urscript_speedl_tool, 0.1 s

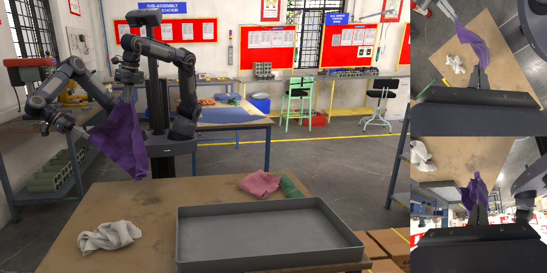R -514 342 1075, 78 62 12, -14 -1 99, 2. L -325 194 1087, -19 98 -2, 56 12 82, 2. Base. Camera 665, -1 32 95, 100 3 0

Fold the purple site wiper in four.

speedl(in_tool([0.018, -0.002, -0.099, 0.04, 0.47, 0.08]), a=5) # right
rq_move(255) # right
speedl(in_tool([0.018, -0.012, 0.036, 0.20, 0.24, -0.48]), a=5) # left
rq_move(255) # left
set_base([0.000, 0.000, 0.00])
